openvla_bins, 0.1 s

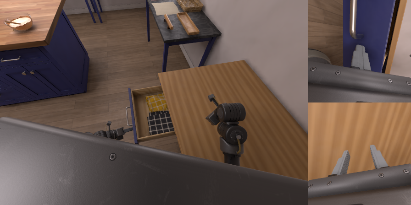R 322 70 659, 14 15 98, 75 -66 0, 50. L -160 189 840, 78 -14 61, 53 -38 -76, 0. Base. Head 11 60. Camera 1538, 0 -50 -87

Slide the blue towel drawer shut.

128 128 128 128 128 128 116 138 126 129 129 131 127 0 128 128 128 128 128
